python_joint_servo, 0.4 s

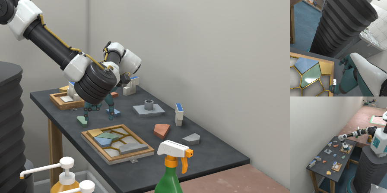R joints -8 55 111 91 -100 -94, 264 -352 71, -2 -2 -100, -45 89 -1, 47, tips 15 4 125, 15 89 125, 6 43 74, -10 40 65, -21 39 58. Torso joints 457. Camera -1172 -1013 764, 88 30 -36, 34 -94 4
arm.servo_j([-0.137, 0.960, 1.943, 1.586, -1.750, -1.640])
arm.gripper.move(0.047)
arm.move_thumb(0.015, 0.004, 0.125)
arm.move_index(0.015, 0.089, 0.125)
arm.move_middle(0.006, 0.043, 0.074)
arm.move_ring(-0.010, 0.040, 0.065)
arm.move_little(-0.021, 0.039, 0.058)
torso.move(0.457)

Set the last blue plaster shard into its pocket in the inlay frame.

arm.servo_j([0.143, 0.735, 1.713, 1.417, -1.746, -1.226])
arm.move_index(0.015, 0.090, 0.125)
arm.move_little(-0.021, 0.039, 0.060)
